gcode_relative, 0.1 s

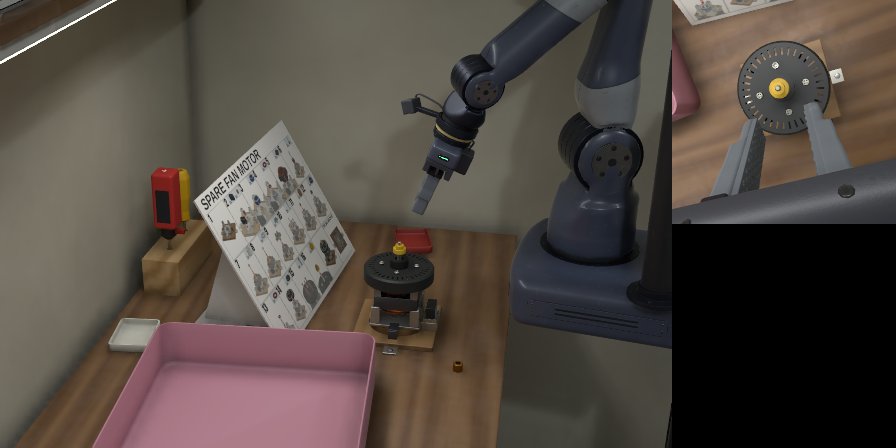R 328 101 238, 36 5 -93, 14 -99 0, 34. Base. Camera -75 1651 912, 31 -86 -41, -94 -34 0

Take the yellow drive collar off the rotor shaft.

G91 G1 X3.0 Y1.2 Z-3.0 A-0.5 B1.7 C0.0 S33.6
